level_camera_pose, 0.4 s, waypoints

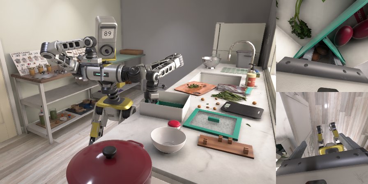R -270 290 1098, 0 100 0, -95 0 31, 110. L 80 479 1056, 0 100 0, 22 0 -97, 47. Base. Camera 504, 0 33 95, 100 0 0
R433572524500600500405500531110 L520620514500600500522500403047 B500500500

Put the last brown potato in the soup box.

L522600513500600500521500402047
